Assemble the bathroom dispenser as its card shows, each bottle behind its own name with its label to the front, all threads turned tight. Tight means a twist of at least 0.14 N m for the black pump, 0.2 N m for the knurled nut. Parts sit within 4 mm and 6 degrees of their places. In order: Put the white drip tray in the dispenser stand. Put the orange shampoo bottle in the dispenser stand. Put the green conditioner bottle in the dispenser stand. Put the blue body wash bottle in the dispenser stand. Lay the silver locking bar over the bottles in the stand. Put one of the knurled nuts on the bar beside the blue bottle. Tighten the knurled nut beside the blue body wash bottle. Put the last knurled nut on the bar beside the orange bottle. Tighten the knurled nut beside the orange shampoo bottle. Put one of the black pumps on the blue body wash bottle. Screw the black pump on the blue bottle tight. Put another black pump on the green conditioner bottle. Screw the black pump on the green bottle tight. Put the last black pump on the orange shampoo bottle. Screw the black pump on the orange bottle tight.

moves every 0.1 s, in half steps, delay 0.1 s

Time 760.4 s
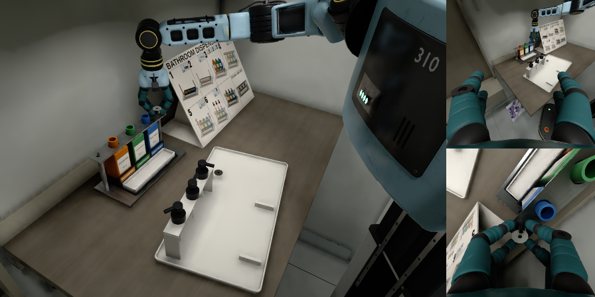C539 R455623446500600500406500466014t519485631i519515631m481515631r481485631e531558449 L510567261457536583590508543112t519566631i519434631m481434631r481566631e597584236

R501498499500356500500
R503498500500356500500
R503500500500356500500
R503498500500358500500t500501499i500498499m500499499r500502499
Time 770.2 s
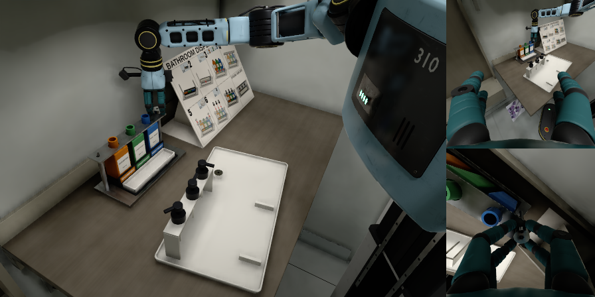C539 R455624446500600500487500599013t519486631i519515631m481515631r481484631e531561448 L510567261457536583590508543112t519566631i519434631m481434631r481566631e597584236

R503498500t500501500m500498500
hold
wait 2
R503498500500456500500t500498500i500501500m500501500r500499500
R503498500499410501500
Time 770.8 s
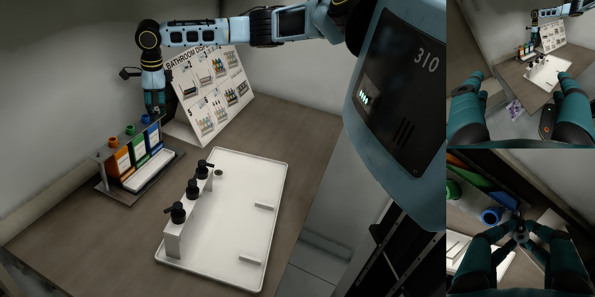C539 R455623446500600500487500599011t519487631i519514631m481514631r481486631e531561448 L510567261457536583590508543112t519566631i519434631m481434631r481566631e597584236

R503498500499376501500
R501498499500362500500m500501500
R501500499500358500500
R503500500500356500500
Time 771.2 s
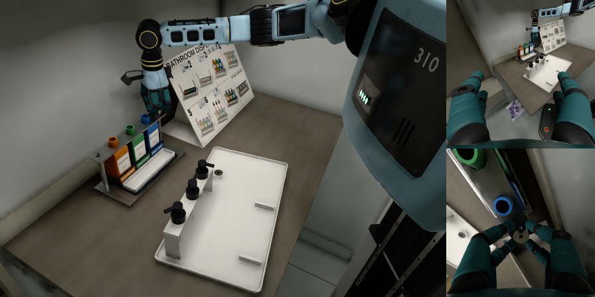C539 R455623446500600500435500576014t519485631i519515631m481515631r481485631e532560449 L510567261457536583590508543112t519566631i519434631m481434631r481566631e597584236

R503500500500358500500
R503498500500358500500
R503498500499358499500e493488502
R501498501499356499500
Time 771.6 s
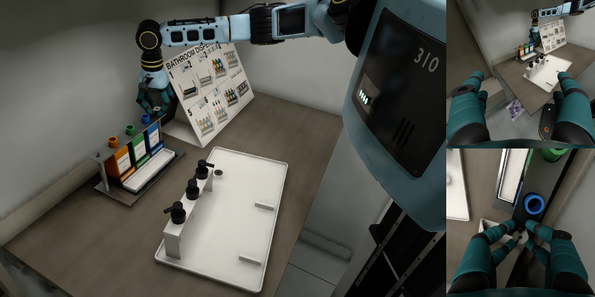C539 R455624446500600500400500505014t519485631i519515631m481515631r481485631e532559449 L510567261457536583590508543112t519566631i519434631m481434631r481566631e597584236

R501498501500356500500
R501498499500356500500
R501498499500358500500
R503500500500358500500
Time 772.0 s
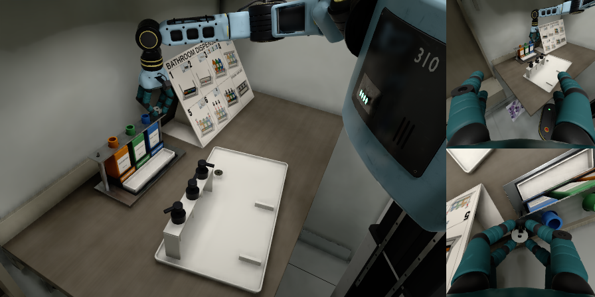C539 R455623446500600500427500431014t519485631i519515631m481515631r481485631e531557450 L510567261457536583590508543112t519566631i519434631m481434631r481566631e597584236

R503498500500358500500
R503498500500356500500t500501500i500499500m500499500r500501500
R501498499500356500500t500504499i500494498m500494498r500506498
R501498499500364500500t500505500i500495500m500495500r500505500
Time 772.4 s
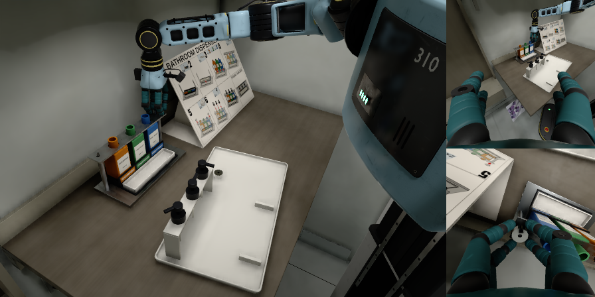C539 R455623446500600500499500400014t519485631i519515631m481515631r481485631e531557450 L510567261457536583590508543112t519566631i519434631m481434631r481566631e597584236

R503498500500402500500t500505500i500495500m500495500r500504500
Rt500504501i500497501m500497501r500503501
Rt500505500i500496500m500496500r500504500
R501500499t500505500i500495500m500495500r500504500
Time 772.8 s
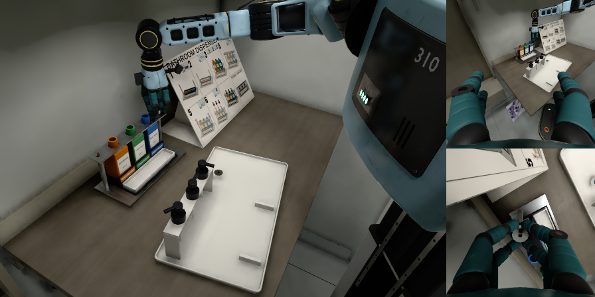C539 R455623446500600500557500418003t519490631i519510631m481510631r481490631e531556450 L510567261457536583590508543112t519566631i519434631m481434631r481566631e597584236

R501500499500498500500t499503500i500499500m500497500
Rt499504498i500495498m500495498r500505498
Rt499506496i500490495m500491495r500509495
R501500499500508500500t500508495i500487493m500488493r500512493
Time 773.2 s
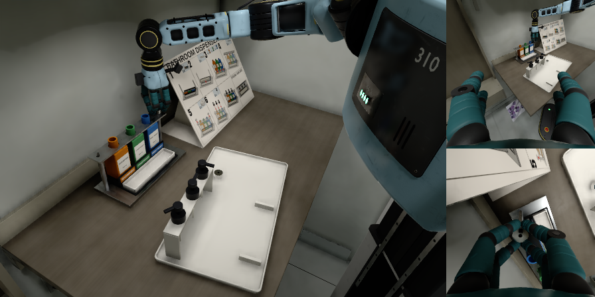C539 R455623446500600500559500419000t519493631i519508631m481507631r481493631e531556450 L510567261457536583590508543112t519566631i519434631m481434631r481566631e597584236

R501498499500546500500m500489494
R501498499500588500500i500489495m500491496r500511496e497496500
R501498499501620501500t500507497i500488494m500490495r500512495
R501498499501636501500
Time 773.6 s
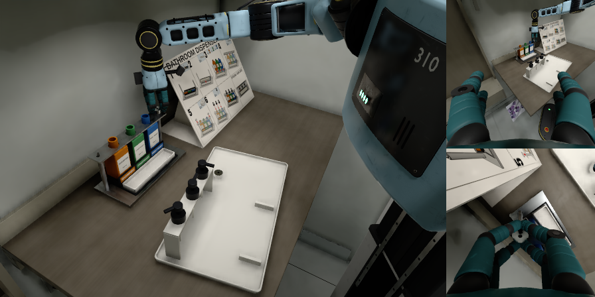C539 R455624446500600500533500406000t519497629i519504629m481505630r481494630e531556450 L510567261457536583590508543112t519566631i519434631m481434631r481566631e597584236

R501498499500642500500i500491496
R501498499500642500500r500508496
R501498499500642500500
R501498499500644500500
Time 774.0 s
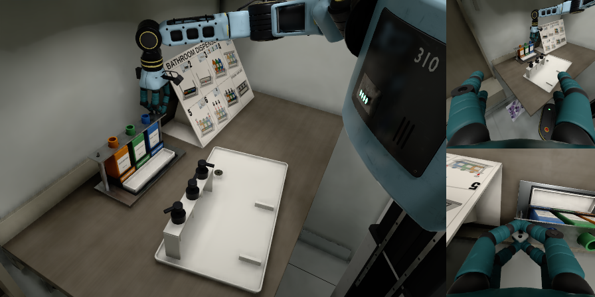C539 R455624446500600500457500410000t520496630i519503629m481503629r481497629e531557450 L510567261457536583590508543112t519566631i519434631m481434631r481566631e597584236

R501498499501644501500
R501498499501644501500
R503498497501642501500
R503498497500642500500e501502499
